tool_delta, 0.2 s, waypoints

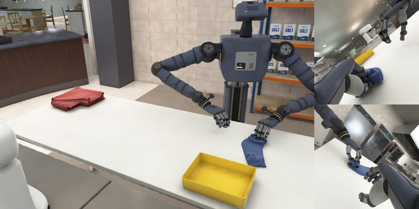R 348 726 1321, 31 88 -35, 58 -47 -66, 38, tips 15 20 124, 21 73 126, 4 73 125, -13 74 122, -28 76 109. L 512 761 1237, -46 83 -33, 67 56 48, 4, tips 15 -37 124, 21 -56 127, 1 -54 126, -13 -49 123, -28 -49 109. Base. Camera 783, -1 41 91, 100 4 0

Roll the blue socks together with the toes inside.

R500500500500500500499t500500500i500500500m500500500l500500500 L500501501500500500496t507457475i498529486m504515492r501502499l500500500 B500500500
